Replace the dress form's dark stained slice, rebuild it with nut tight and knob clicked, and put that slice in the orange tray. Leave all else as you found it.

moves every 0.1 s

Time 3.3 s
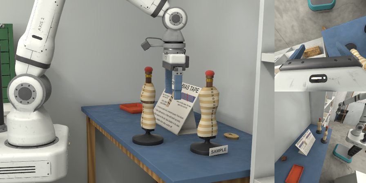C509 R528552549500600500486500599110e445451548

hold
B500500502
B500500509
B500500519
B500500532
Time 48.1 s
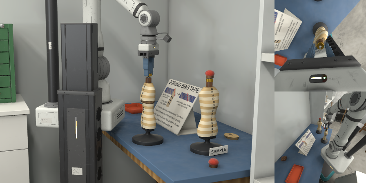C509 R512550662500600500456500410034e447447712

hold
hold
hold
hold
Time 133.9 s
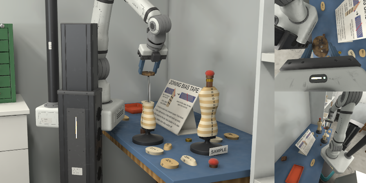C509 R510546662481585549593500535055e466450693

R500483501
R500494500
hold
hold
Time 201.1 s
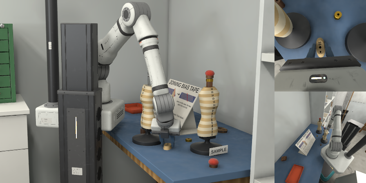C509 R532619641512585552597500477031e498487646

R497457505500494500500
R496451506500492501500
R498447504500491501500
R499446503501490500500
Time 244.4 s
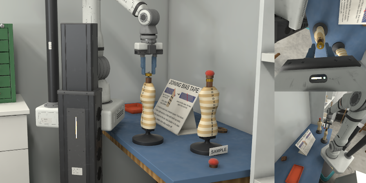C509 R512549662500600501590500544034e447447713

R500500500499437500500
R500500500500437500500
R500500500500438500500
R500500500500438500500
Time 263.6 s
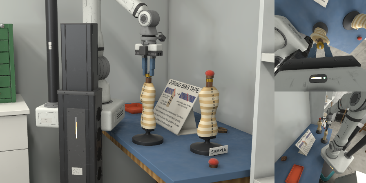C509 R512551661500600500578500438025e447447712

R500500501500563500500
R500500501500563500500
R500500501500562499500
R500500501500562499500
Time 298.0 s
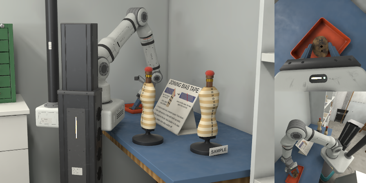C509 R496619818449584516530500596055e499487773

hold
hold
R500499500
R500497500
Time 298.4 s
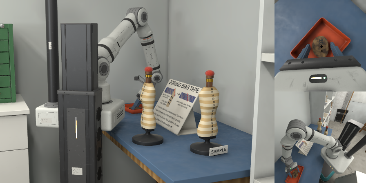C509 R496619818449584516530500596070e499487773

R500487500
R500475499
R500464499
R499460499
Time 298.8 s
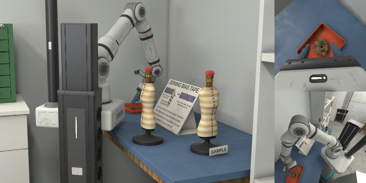C509 R496608818449584516530500596070e496481769

R500458500
R500459500
R500464500
R500471500
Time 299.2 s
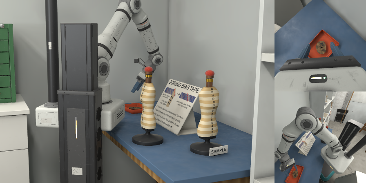C509 R496592818449585516530500595070e490472762

R500483500
hold
hold
hold
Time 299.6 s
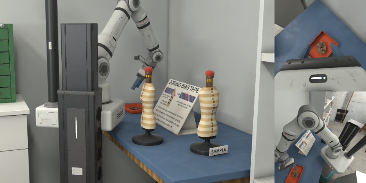C509 R496589818449584516530500596070e489469760

hold
hold
hold
hold
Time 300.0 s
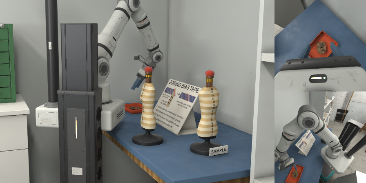C509 R496589818449584516530500596070e489470760

hold
hold
hold
hold
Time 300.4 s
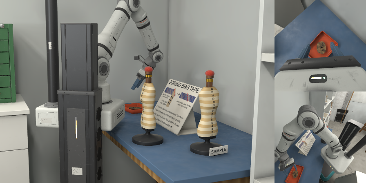C509 R496589818449584516530500596070e489470760

done
